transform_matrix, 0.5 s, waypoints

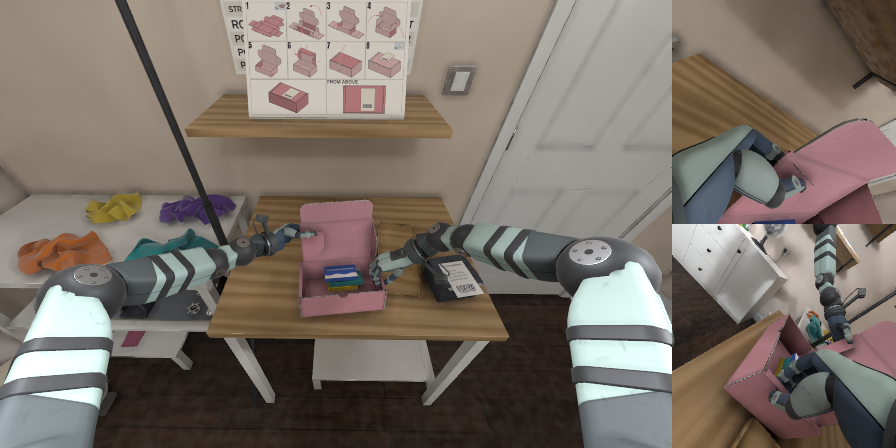R 554 -128 868, -4 14 -99, 6 99 14, 5, tips 13 34 103, 18 50 105, 3 53 105, -10 57 101. L 668 69 953, 12 -99 -8, -91 -14 38, 3, tips 12 -19 104, 17 -33 102, 4 -37 105, -10 -45 100. Base. Head 0 42. Camera 140 0 1457, 74 0 -67, 0 -100 0
right matrix: -0.998 0.055 -0.038 0.554 0.049 0.989 0.139 -0.128 0.045 0.137 -0.989 0.868; gripper: 0.005; thumb: 0.013 0.034 0.103; index: 0.018 0.050 0.105; middle: 0.003 0.053 0.105; ring: -0.010 0.057 0.101
left matrix: 0.388 -0.914 0.117 0.668 -0.029 -0.138 -0.990 0.069 0.921 0.381 -0.080 0.953; gripper: 0.003; thumb: 0.012 -0.019 0.104; index: 0.017 -0.033 0.102; middle: 0.004 -0.037 0.105; ring: -0.010 -0.045 0.100
base: 0.000 0.000 0.000
head: 0.002 0.732

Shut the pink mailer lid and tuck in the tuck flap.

right matrix: -0.988 0.111 0.107 0.540 0.125 0.983 0.138 -0.120 -0.090 0.149 -0.985 0.854; gripper: 0.000; thumb: 0.017 0.058 0.090; index: 0.017 0.035 0.098; middle: 0.004 0.045 0.101; ring: -0.010 0.053 0.101
left matrix: 0.521 -0.848 0.101 0.677 -0.034 -0.139 -0.990 0.070 0.853 0.512 -0.101 0.948; gripper: 0.000; thumb: 0.020 -0.049 0.093; index: 0.014 -0.016 0.090; middle: 0.005 -0.027 0.099; ring: -0.011 -0.046 0.100
base: 0.000 0.000 -0.001
